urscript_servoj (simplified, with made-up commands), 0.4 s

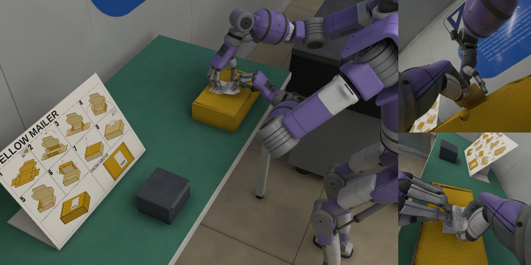R joints 72 8 -41 81 50 -84 -16, 533 40 893, -13 -7 -99, 47 87 -12, 40, tips 14 18 125, 21 73 125, 4 73 124, -13 75 122. L joints 69 32 -104 110 114 96 -73, 479 50 915, 93 -1 -37, -37 1 -93, 0, tips 16 -41 123, 21 -51 125, 6 -50 126, -12 -45 119. Torso joints 442. Base. Camera 56 1184 1821, 33 -65 -69, -89 -45 -1
right: servoj([1.2600, 0.1422, -0.7224, 1.4063, 0.8777, -1.4720, -0.2721])
right: rq_move(148)
right: set_thumb([0.014, 0.018, 0.125])
right: set_index([0.021, 0.073, 0.125])
right: set_middle([0.004, 0.073, 0.124])
right: set_ring([-0.013, 0.075, 0.122])
left: servoj([1.2047, 0.5612, -1.8226, 1.9162, 1.9823, 1.6713, -1.2784])
left: rq_move(255)
left: set_thumb([0.016, -0.041, 0.123])
left: set_index([0.021, -0.051, 0.125])
left: set_middle([0.006, -0.050, 0.126])
left: set_ring([-0.012, -0.045, 0.119])
set_torso([0.442])
set_base([0.000, 0.000, 0.0000])

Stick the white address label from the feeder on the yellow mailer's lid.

right: servoj([1.2551, 0.1412, -0.7284, 1.3922, 0.8758, -1.4719, -0.2770])
right: set_thumb([0.016, 0.022, 0.124])
right: set_index([0.022, 0.075, 0.126])
right: set_middle([0.004, 0.078, 0.126])
left: servoj([1.2024, 0.5592, -1.8217, 1.9096, 1.9790, 1.6703, -1.2744])
left: set_thumb([0.016, -0.038, 0.124])
left: set_index([0.021, -0.054, 0.126])
left: set_middle([0.006, -0.053, 0.126])
left: set_ring([-0.012, -0.048, 0.119])
set_base([0.000, 0.000, 0.0002])
